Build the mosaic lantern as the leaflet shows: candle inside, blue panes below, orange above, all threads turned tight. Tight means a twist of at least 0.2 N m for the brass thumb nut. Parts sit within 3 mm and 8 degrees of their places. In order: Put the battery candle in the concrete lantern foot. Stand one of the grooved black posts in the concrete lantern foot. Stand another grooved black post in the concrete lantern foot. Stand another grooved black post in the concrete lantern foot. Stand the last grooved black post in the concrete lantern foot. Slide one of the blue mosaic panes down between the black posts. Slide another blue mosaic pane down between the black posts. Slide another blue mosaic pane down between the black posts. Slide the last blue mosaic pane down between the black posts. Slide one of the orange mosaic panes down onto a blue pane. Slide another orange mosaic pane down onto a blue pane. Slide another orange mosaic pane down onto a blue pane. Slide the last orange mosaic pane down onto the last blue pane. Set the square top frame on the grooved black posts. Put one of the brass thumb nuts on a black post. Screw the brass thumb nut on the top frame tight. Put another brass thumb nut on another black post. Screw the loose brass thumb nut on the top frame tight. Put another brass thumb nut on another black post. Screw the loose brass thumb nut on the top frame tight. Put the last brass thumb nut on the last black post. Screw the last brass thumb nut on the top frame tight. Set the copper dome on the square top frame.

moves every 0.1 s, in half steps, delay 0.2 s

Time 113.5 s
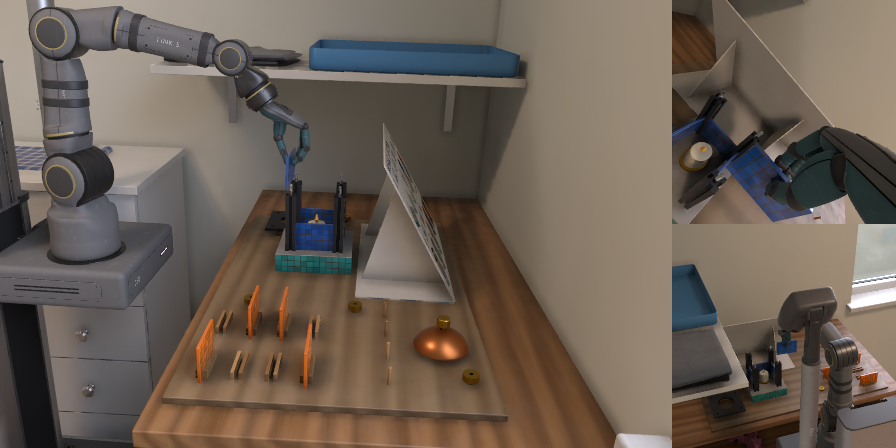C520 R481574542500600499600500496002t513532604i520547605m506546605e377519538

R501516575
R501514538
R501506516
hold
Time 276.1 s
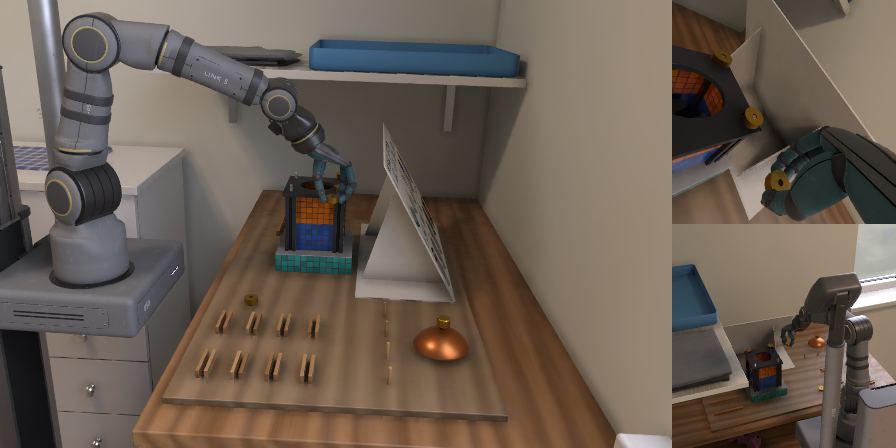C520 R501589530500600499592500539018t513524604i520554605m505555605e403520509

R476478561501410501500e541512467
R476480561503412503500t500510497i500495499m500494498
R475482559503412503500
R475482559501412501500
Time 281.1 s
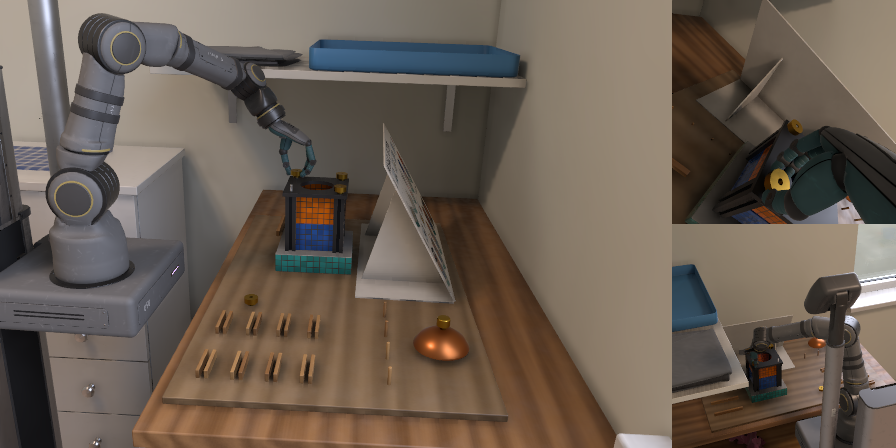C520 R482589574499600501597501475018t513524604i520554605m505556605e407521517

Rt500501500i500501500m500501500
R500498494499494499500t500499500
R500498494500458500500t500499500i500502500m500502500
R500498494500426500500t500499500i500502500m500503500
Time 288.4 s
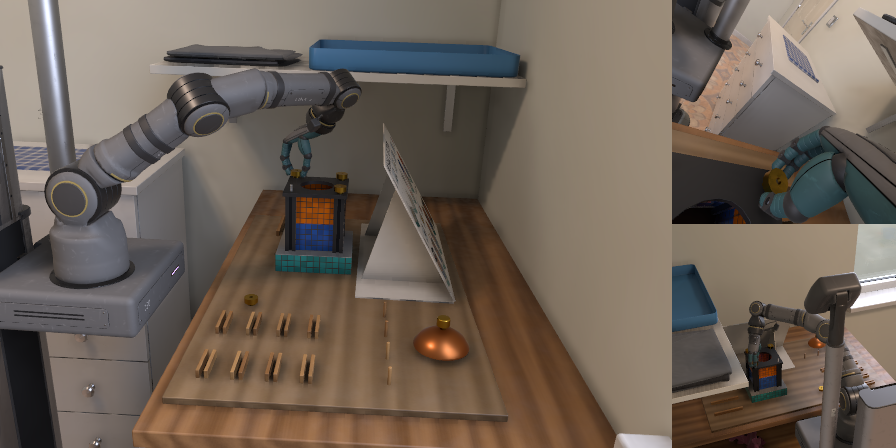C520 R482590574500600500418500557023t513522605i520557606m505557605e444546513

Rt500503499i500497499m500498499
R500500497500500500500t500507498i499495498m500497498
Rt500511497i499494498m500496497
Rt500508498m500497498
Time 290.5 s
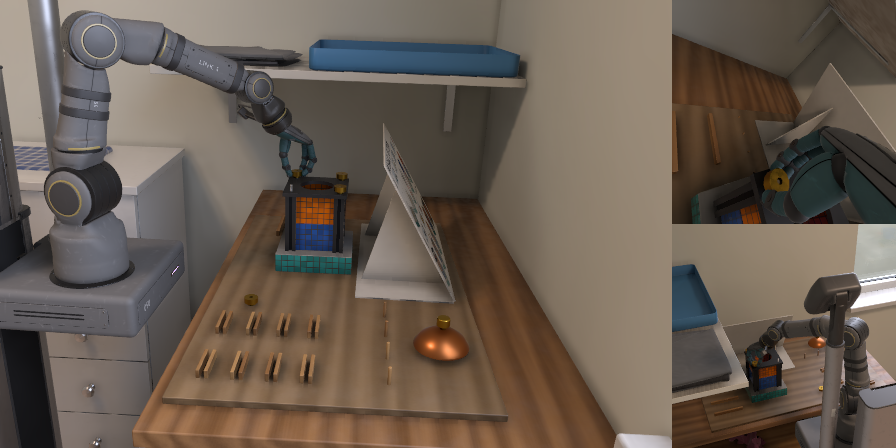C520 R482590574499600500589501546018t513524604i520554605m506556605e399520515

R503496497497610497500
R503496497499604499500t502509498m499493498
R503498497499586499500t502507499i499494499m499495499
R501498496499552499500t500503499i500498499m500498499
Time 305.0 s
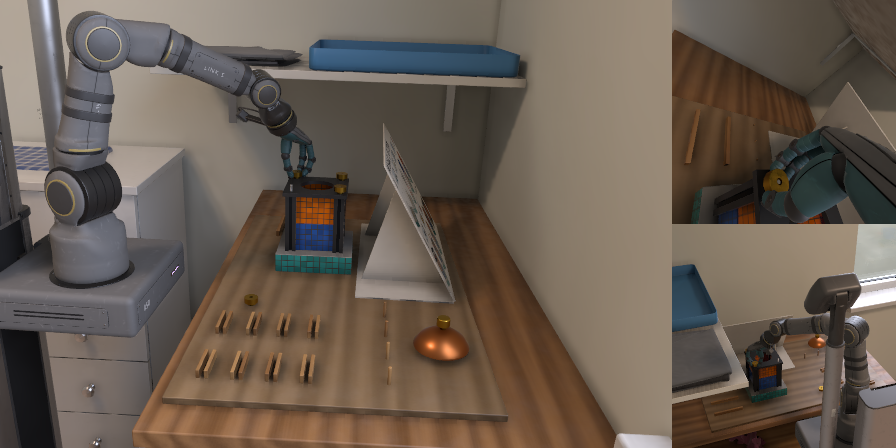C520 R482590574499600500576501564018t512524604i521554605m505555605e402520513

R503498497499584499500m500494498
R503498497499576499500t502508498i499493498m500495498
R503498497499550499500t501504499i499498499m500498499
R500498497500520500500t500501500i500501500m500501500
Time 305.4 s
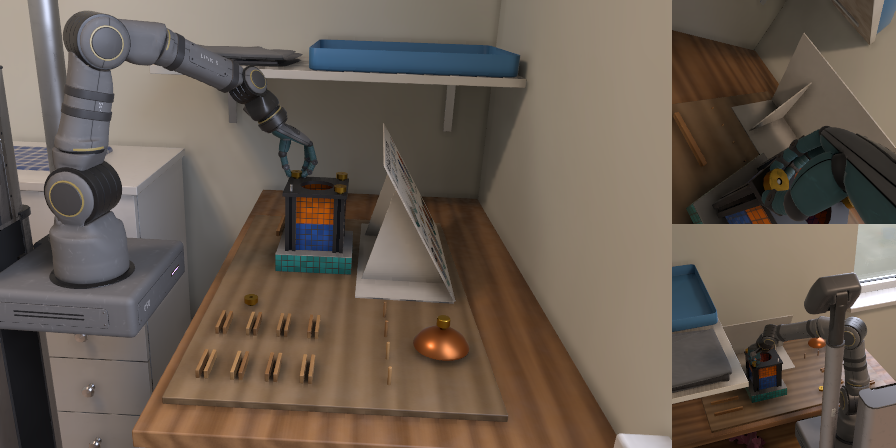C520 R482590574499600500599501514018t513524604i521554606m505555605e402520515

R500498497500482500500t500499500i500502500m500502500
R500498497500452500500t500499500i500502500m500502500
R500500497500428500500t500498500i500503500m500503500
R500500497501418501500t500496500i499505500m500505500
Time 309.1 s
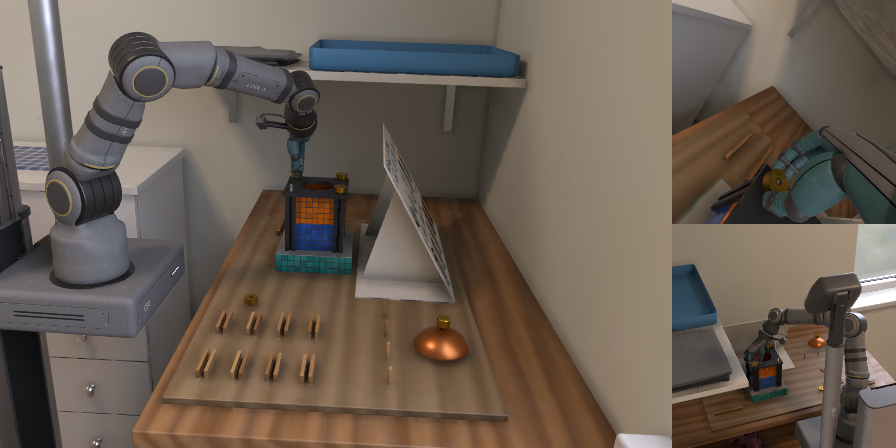C520 R482590574500600500512500599019t511524604i520555605m505554605e421527501

R500496500500600497500
R500496500501588499500
R500496500500574500500
R500496500500546500500t507510498
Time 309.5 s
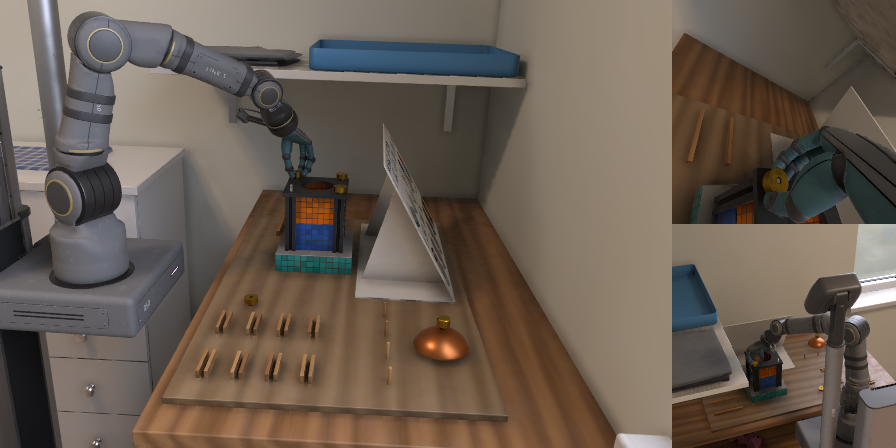C520 R482590574500600500573500568018t510524604i520555605m505555605e402520513

R501496499500522500500
hold
Rt509511497m499494498
hold
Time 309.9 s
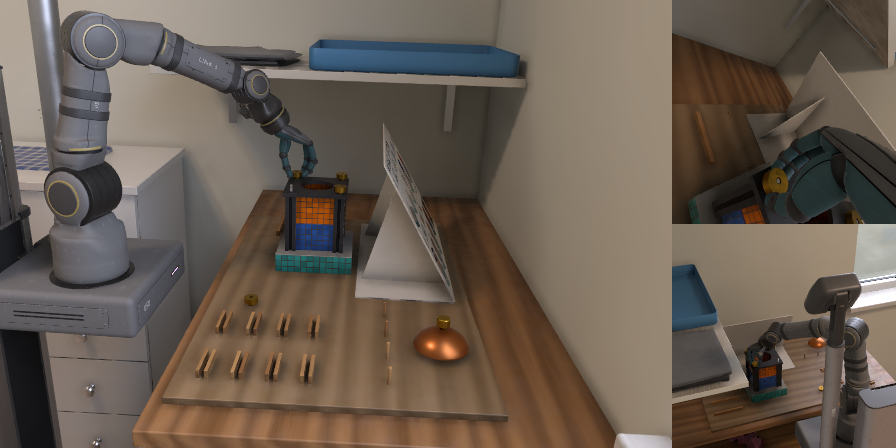C520 R482590574500600500592500540019t509524604i520555605m505555605e400520515

R501498499499502499500t504513496i499495498m500493497
R501498499499516499500t503519493i499491497m500490496
R501498499500534500500t502521493
R501498499501554501500i499491497m500489496
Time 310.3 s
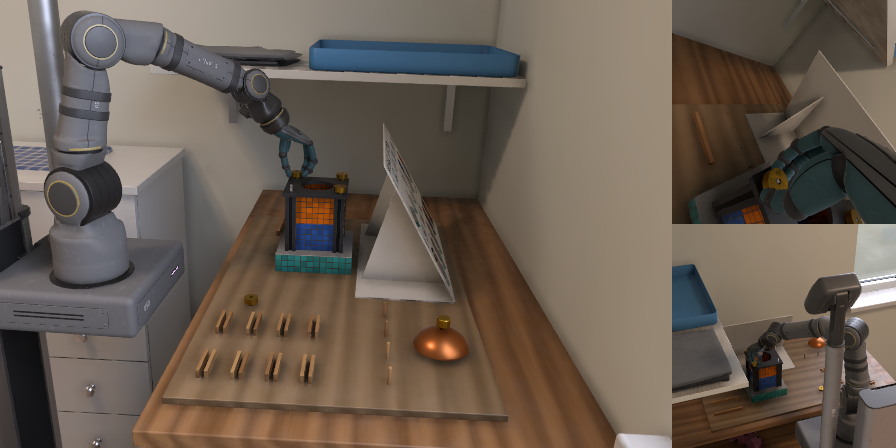C520 R482590574500600500592500539019t515524604i520555605m505555605e400520515

R501498499500566500500
R503498497500574500500t505520493i498491497
R503498497499576499500
R501498499501568499500
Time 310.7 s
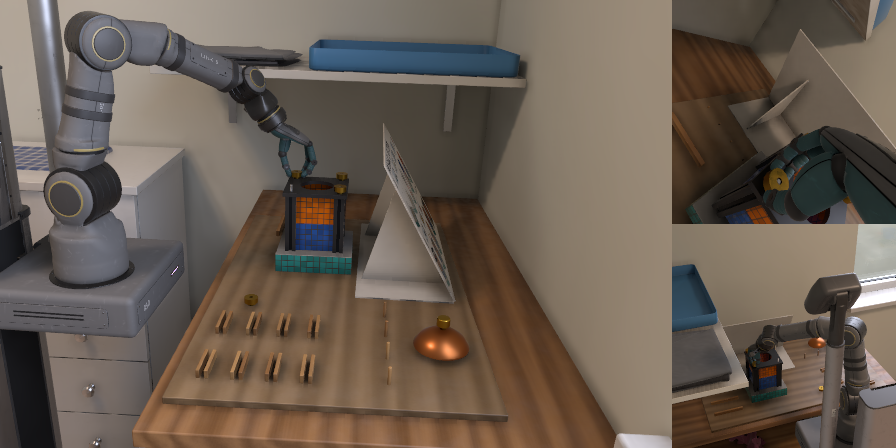C520 R482590574499600500599501511017t511525604i521554605m505555605e403521515

R501498501501554499500t509521493m499491496
R500498500500532500500
Rt512521493
hold
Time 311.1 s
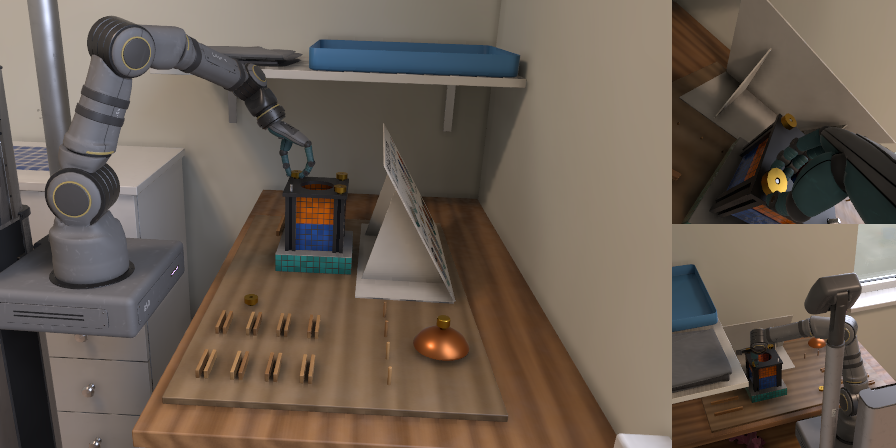C520 R482590574500600500595500468016t508525604i521554604m506554605e411523518

Rt513521492
hold
R503498500t510516495i498493498m499493497
R503498500501498501500t503506499i499498499m500497499
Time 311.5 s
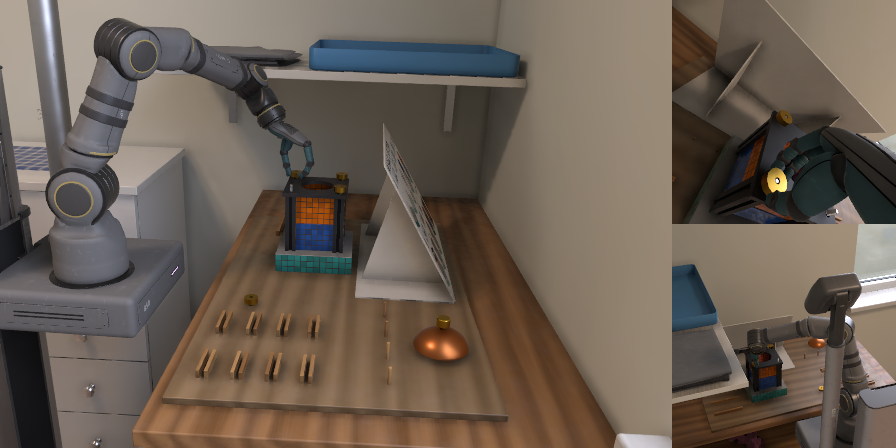C520 R482590574500600500593500463016t508525604i521554604m505554605e413524518

R503498500501492501500t499500500i500501500m500501500
R500498500501470501500t500499500m500502500
R500500500501444501500t501499500i500502500m500502500
R499500499501418501500t501498500i500503500m500503500
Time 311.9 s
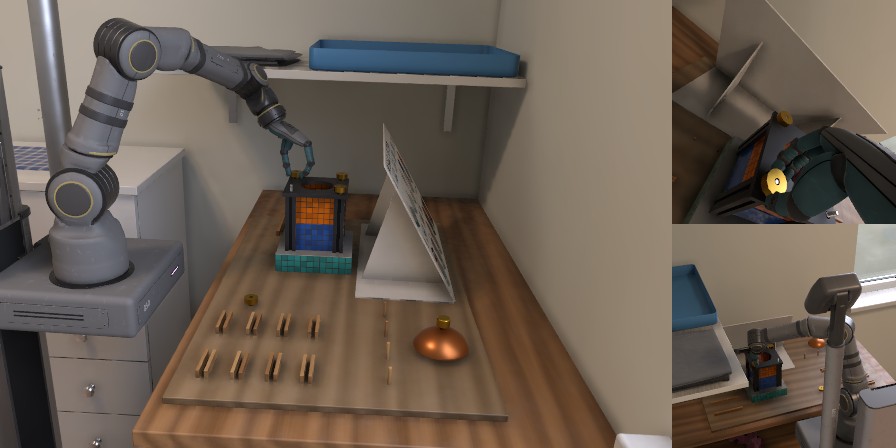C520 R482590574500600500594500465018t507524604i521554604m505554605e413524518

R499500499501404501500t502494500i500506500m500505500
R500500497501402499500t503494500i500507501m500506500
R503498497501406499500t504496500i499506501
R506498497501408499500i499502500
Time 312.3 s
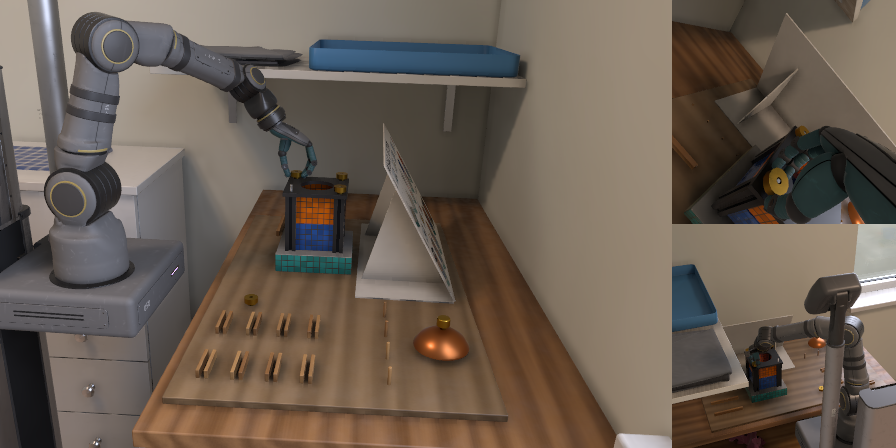C520 R481590574499600500600501510025t508521604i521558605m505558605e403521515

R504498499501404499500i500499500e534504469
R503498500501396499500t501502500i500499500m500499500
R501496499503400500500t501505500i500496500m500495500
R500496500503414500500i500495500
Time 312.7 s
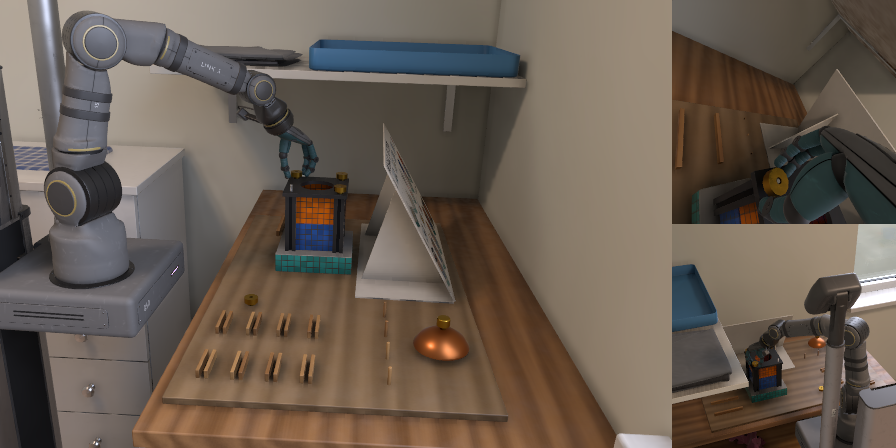C520 R482590574500600499576501565033t512517604i520563605m505562605e402520513

R499498499501442501500t501504500i500495500m500495500
R500500497500468500500t500501500i500495500m500495500
Rt500499500i500495500m500495500
Ri500495500m500495500
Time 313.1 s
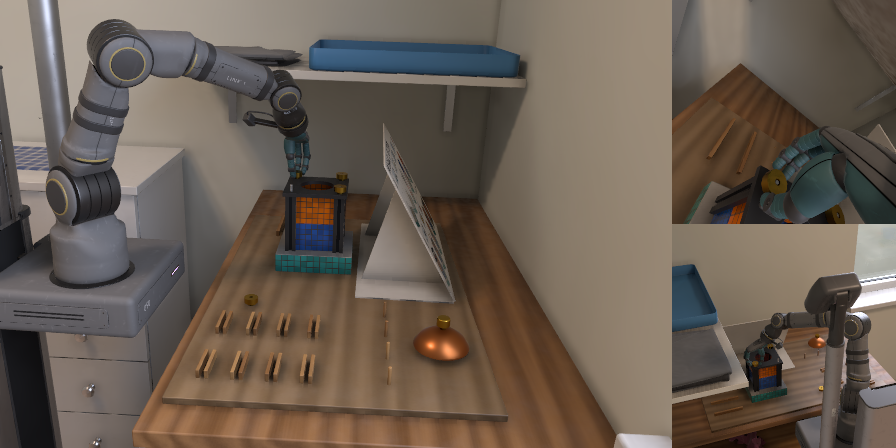C520 R482590574500600500531500595024t513521604i520558605m505557605e416525502

Rt500501500i500499500m500499500
Rt500506499i499498499m500498499
Rt501510498i499497499m500496498
Rt501512497i499495498m500494497
R501498499500512500500t501517495i499492497m500491496
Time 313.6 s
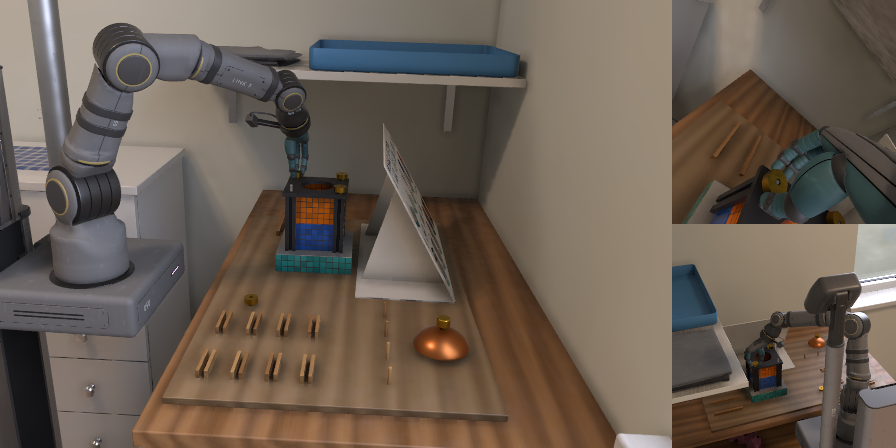C520 R482590574500600500526500597021t513522604i520555605m505555606e418526501

R501498499500528500500t501519494i499490497m500490496
R500498497500548500500t501516495i499492498m500491497
R500498497500564500500t501514496i499493498m499492497
R501498499500572500500t502514496
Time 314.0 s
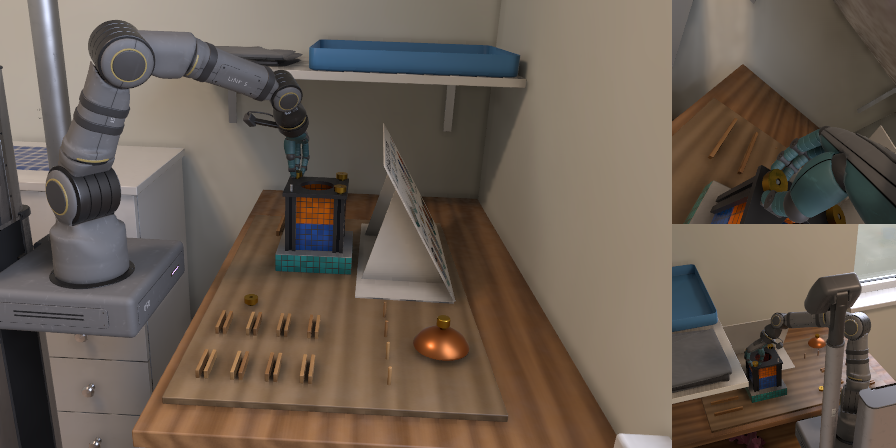C520 R482590574500600500536500593018t513523604i520553605m506554605e415525502

R503498497500574500500t504516495i498493498m499489496
R504498496500568500500t506518494i498493498m499488495
R501498496500558500500t507520494i498492498m499487495
R503498494501540499500t508519494
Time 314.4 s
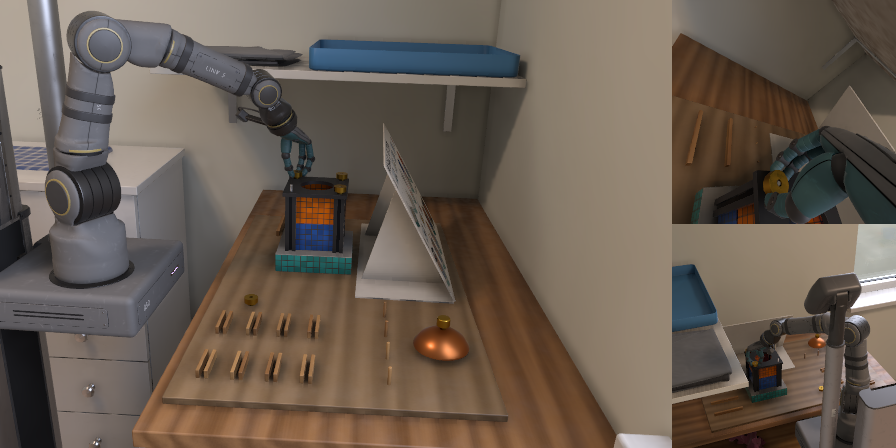C520 R482590574500600500573500568017t509524604i521553605m505555606e404520511

Ri498490497m500491496
R500498500500506500500t508519493
hold
hold
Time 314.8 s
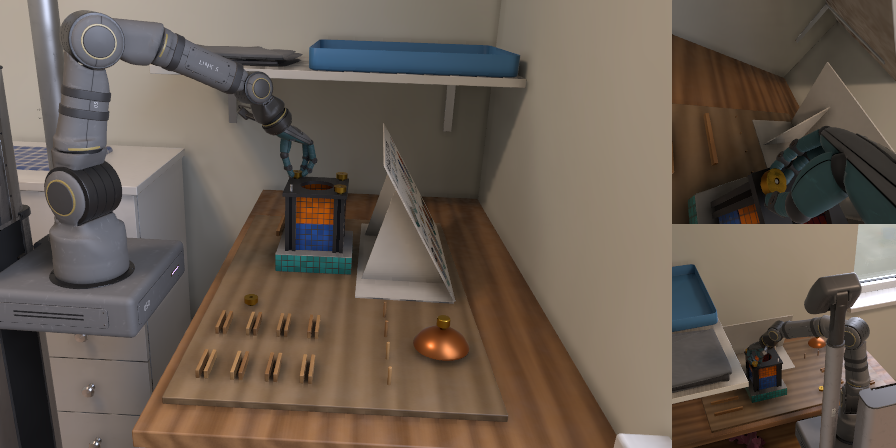C520 R482590574500600501587499550016t509525604i520554605m505552605e400520514

R497500500500514500500t509519493i498490496
R497500500499528501500
R497500500499544501500
R500500500500552500500t511519494m499490496
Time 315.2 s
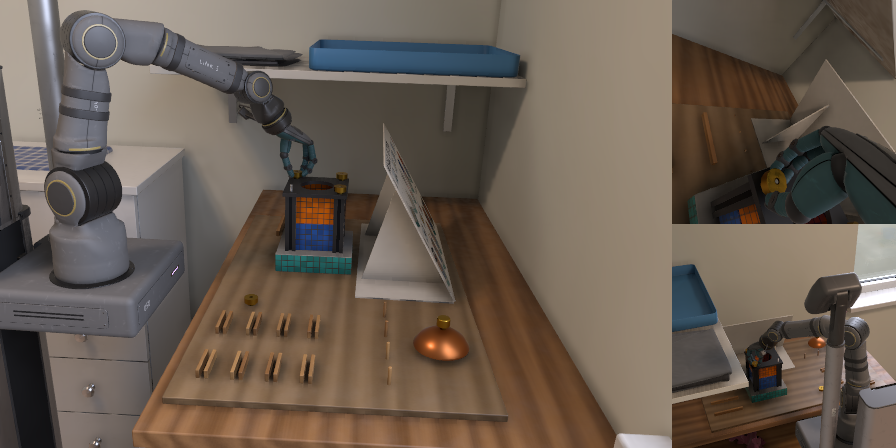C520 R482590574500600500589500546016t509525603i521553605m505553605e400520514

R499498499500552500500
R500498500500544500500
R499498501500528500500t514519494i497489497m500491496
hold
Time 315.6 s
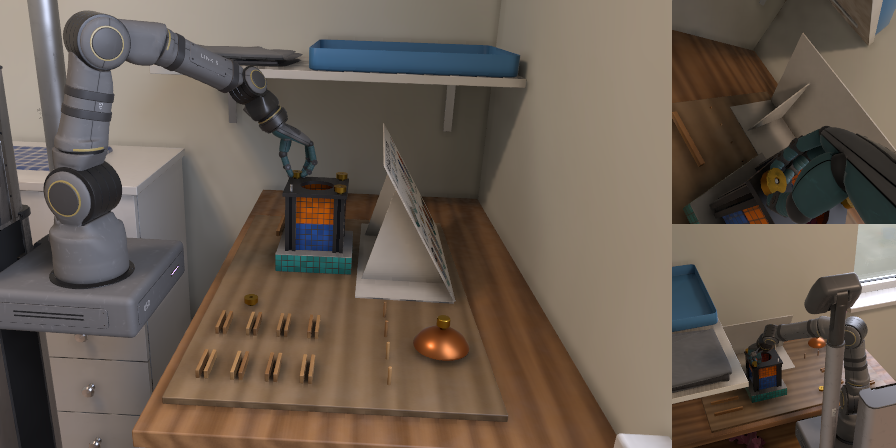C520 R482590573500600500598500517014t508526603i521554605m504551605e401520515

hold
Rt515519493i497488496m500494497
hold
R499498501500500500500t512515496i498490497m500495498
R500498503500492500500t504505499i499497499m500498499
R500498503500484500500t500499500i500501500m500501500
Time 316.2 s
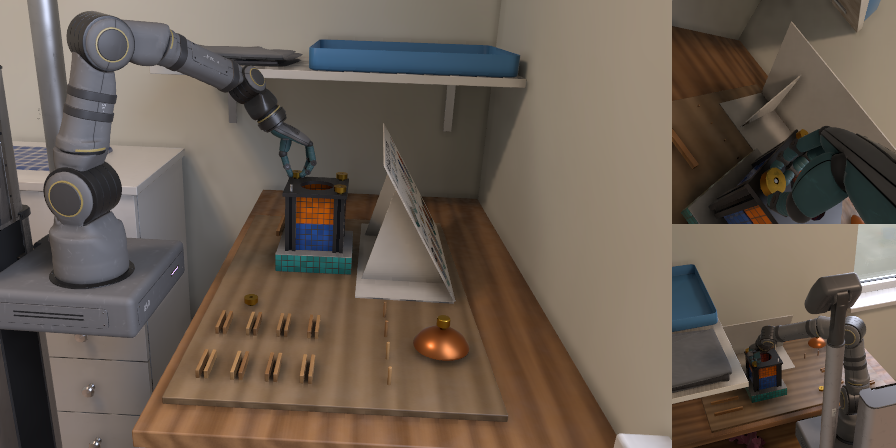C520 R482590573500600500600500509014t507526603i521554605m504551604e403520515

R499498501500486500500t500499500i500502500m500501500
R499498501500492500500t501498500i500502500m500502500
Rt501498500i500502500m500502500
Rt502494500i500505500m500506500
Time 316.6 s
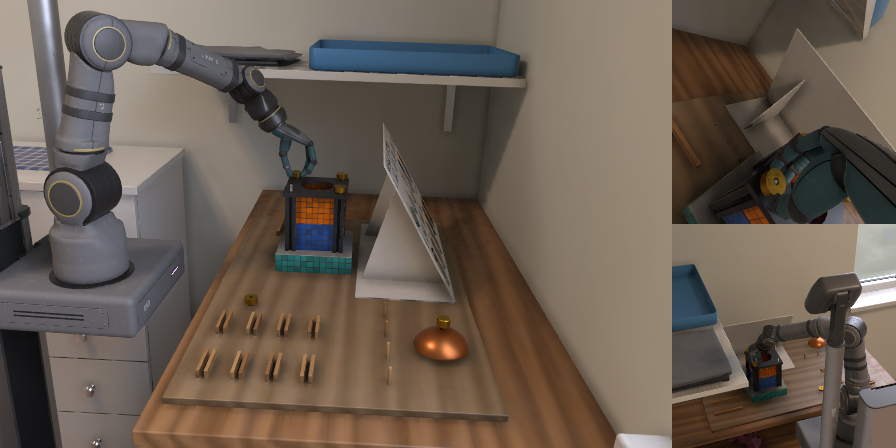C520 R482590574500600500599500516018t506524604i521555605m504552605e402520515

Rt505493501i499505500m501509500
Rm501508500
Rt504498501m501504500
Rt502500500m501500500
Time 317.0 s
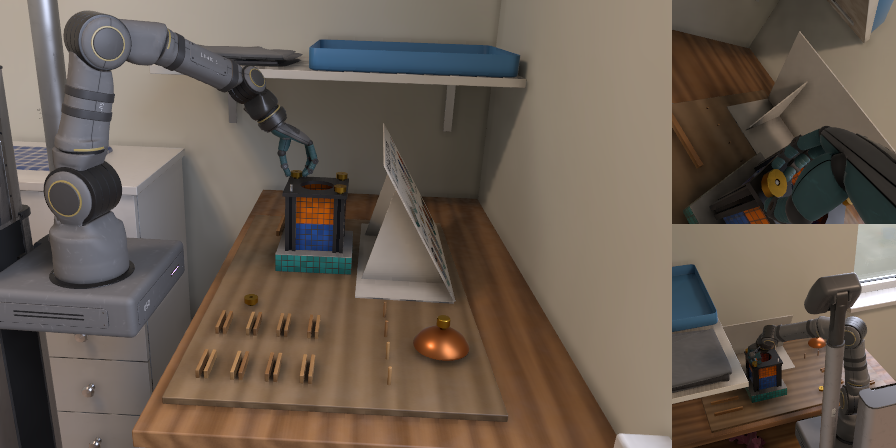C520 R482590574501600500598499517028t508519604i521560605m504558605e402520515

R500502497
hold
hold
hold
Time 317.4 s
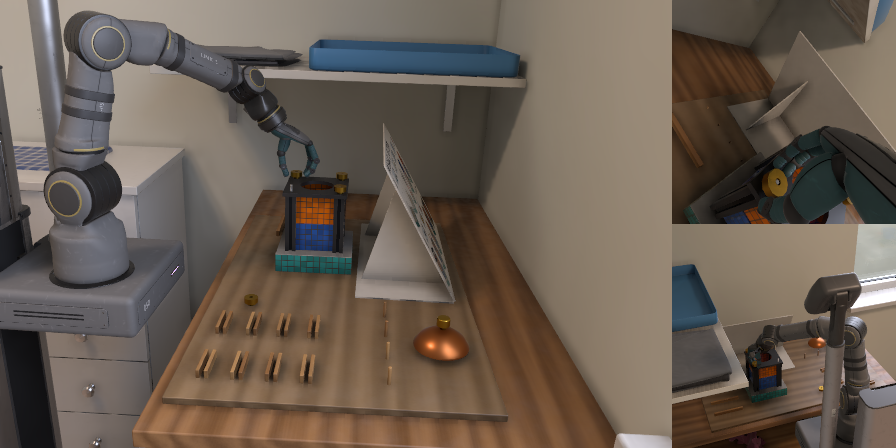C520 R482590574500600500598500517032t512517604i520561605m506562605e402520515

R501484499
R501470499
R501460499
R500462497
R501474499t501500500
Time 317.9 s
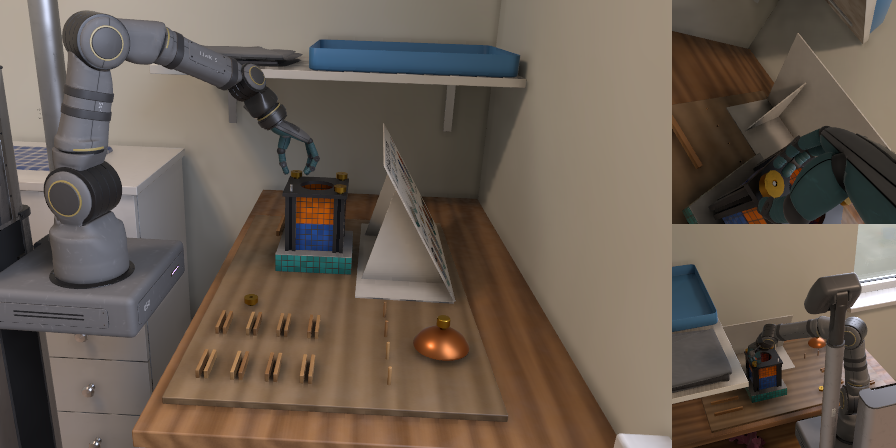C520 R482588574500600500598500517032t512517604i520561605m506561605e401520515

hold
R501496499
hold
hold
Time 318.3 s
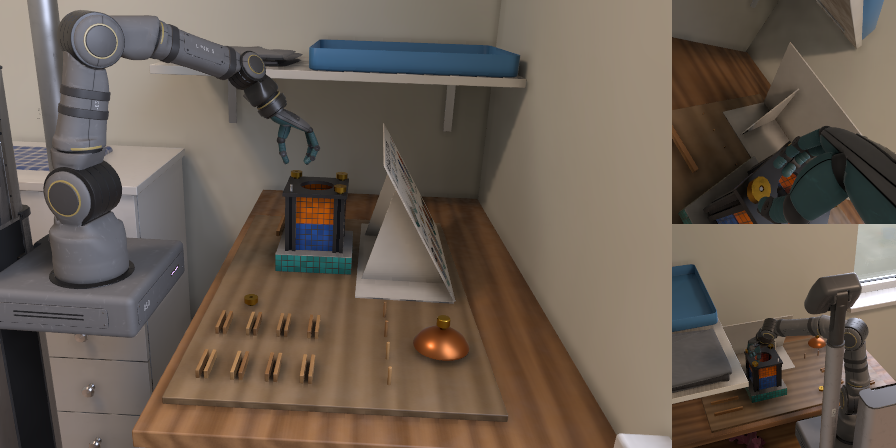C520 R482583574500600500599500517032t513517604i520561605m506561605e399520515

B500499500
B499492500
B497479500
B495464500
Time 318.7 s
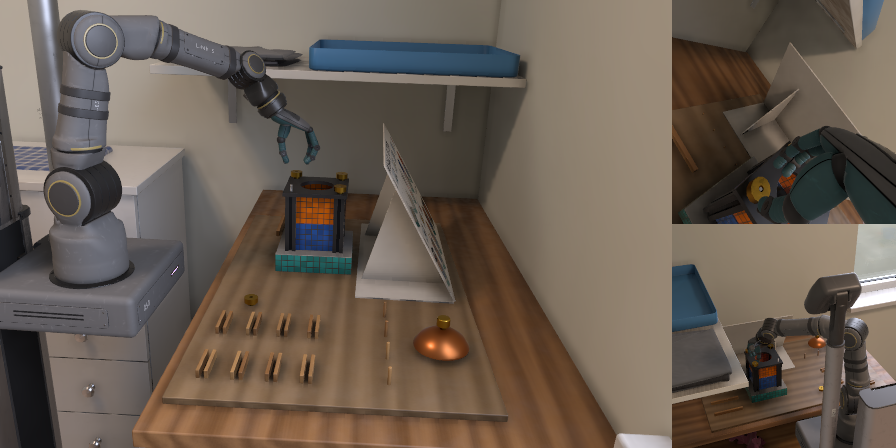C520 R482582574500600500598500517032t513517604i520561605m506561605e399520515

B494451501
B493444501
B492441501
B492443500
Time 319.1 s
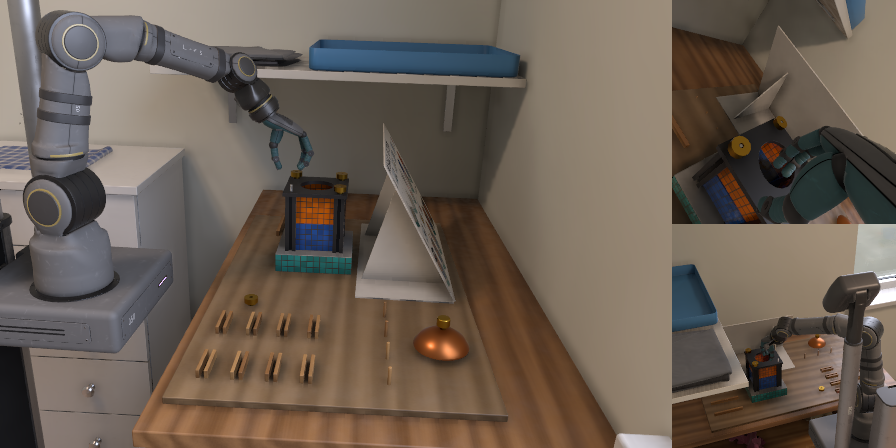C520 R478582558500600500598500517032t513517604i520561605m506561605e396520502

R500500500 B493449500
B494460500
B496474501
B499489500
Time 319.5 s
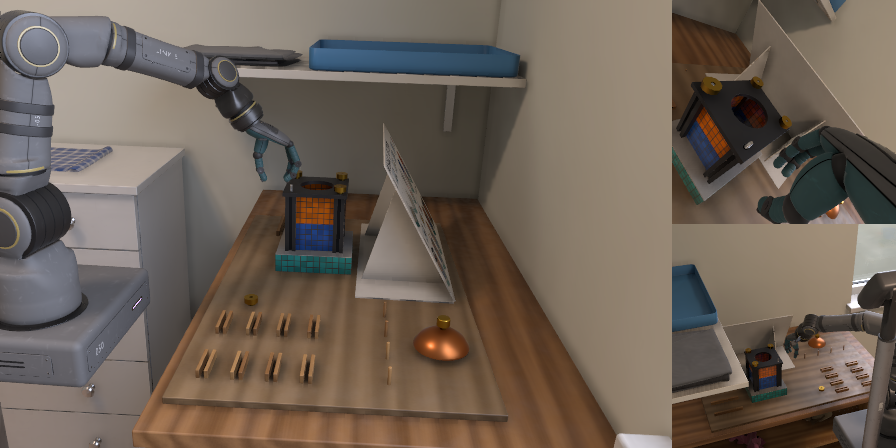C520 R473582534500600500598500517032t513517604i520561605m506561605e391520479

hold
hold
hold
hold
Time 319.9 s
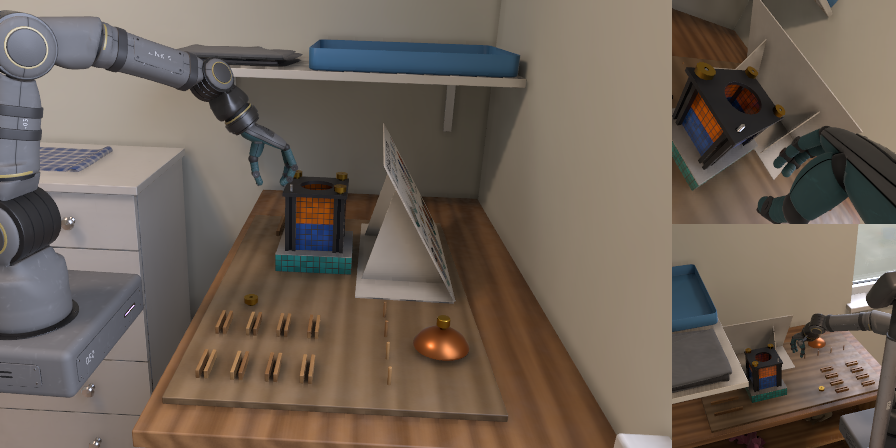C520 R473583530500600500598500518032t513517604i520561605m506561605e389520472

hold
hold
R497520486500480500500t500498500i500502500m500502500
R493542473500458500500
R490560462501442501500
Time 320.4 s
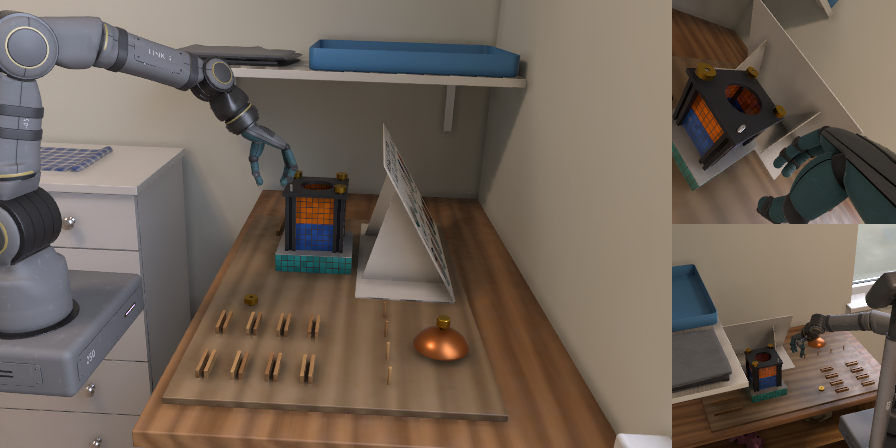C520 R473583531500600500598500518032t513517604i520561605m506561605e390520472

R490566459501434501500
R491568455500432500500
R490570456500430497500
R489570455501428499500
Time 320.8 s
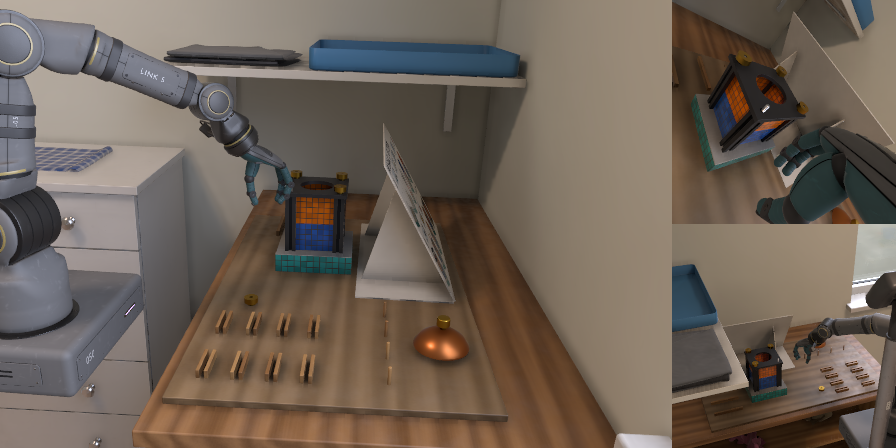C520 R471592525499600500588501548036t513515604i520563605m506563605e386519472

R487576453500422500500
R489582449500416500500
R487586448500412500500
R486584449501414499500
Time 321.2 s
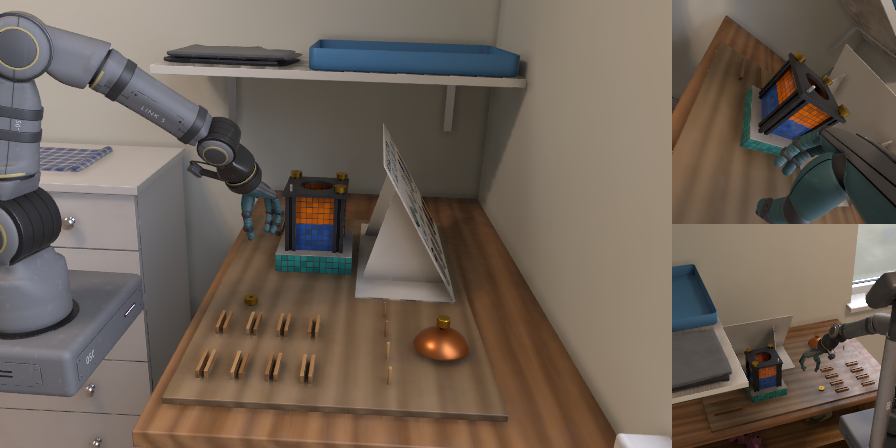C520 R468606517500600500557500582036t513515604i520563605m506563605e393520469

R486574455501426499500
R490558465500442500500
R496534479500464500500
R499514490
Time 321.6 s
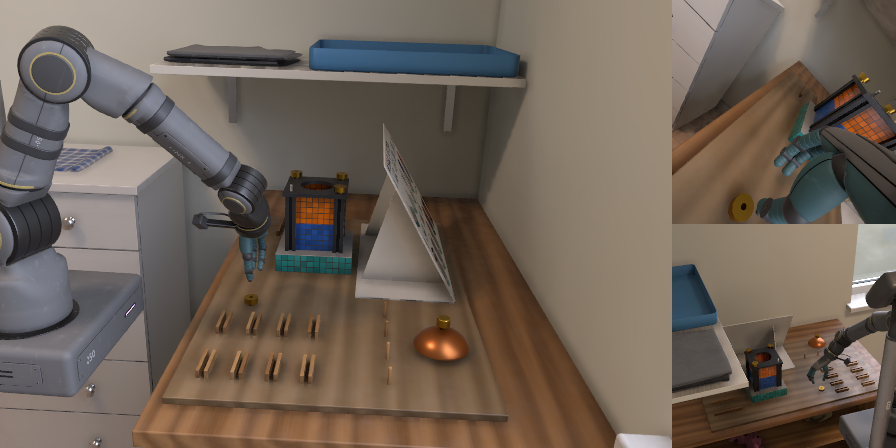C520 R466622507500600500507500600036t513515604i520563605m506563605e410526460

hold
hold
hold
hold
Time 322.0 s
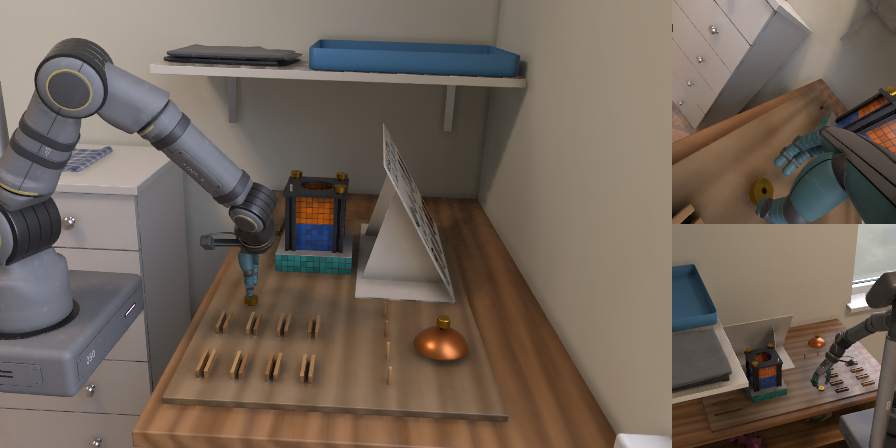C520 R465626505500600501491499600036t513515604i520563605m506563605e415529458

hold
R501498501
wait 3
R500514497
R501528493t500503500i500497500m500498500
